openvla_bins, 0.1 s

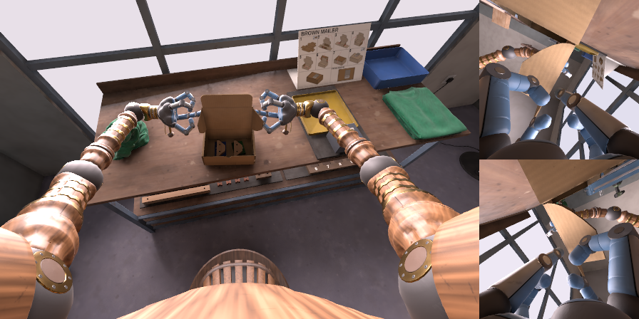R 69 -212 926, -100 4 1, -2 -19 -98, 14, tips 0 0 179, 34 0 132, 0 34 132, -34 0 132. L -174 -206 922, 100 0 4, -4 19 98, 15, tips 0 0 179, 34 0 132, 0 -34 132, -34 0 132. Base. Head -2 59. Camera 862, 0 -52 -86

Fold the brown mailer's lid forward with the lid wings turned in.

122 129 128 130 128 128 19 128 128 128 128 128 128 128 128 128 128 128 128 134 128 128 129 128 128 20 128 128 128 128 128 128 128 128 128 128 128 128 128 128 128 128 128
